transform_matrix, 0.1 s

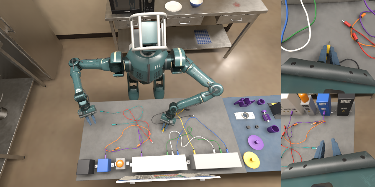R 412 -413 171, 61 19 -77, 29 -96 0, 22. L 455 104 16, 56 -32 -76, -47 -88 2, 11. Base. Camera 702 -68 1159, -45 1 -89, 6 100 -2
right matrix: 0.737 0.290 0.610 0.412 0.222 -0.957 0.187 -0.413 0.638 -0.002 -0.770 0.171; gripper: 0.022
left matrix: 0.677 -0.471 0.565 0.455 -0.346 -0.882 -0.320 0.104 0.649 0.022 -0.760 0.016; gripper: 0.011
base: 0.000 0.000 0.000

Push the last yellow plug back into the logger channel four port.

left matrix: 0.678 -0.470 0.565 0.455 -0.346 -0.882 -0.319 0.104 0.649 0.021 -0.761 0.016; gripper: 0.000
base: 0.000 0.000 -0.001
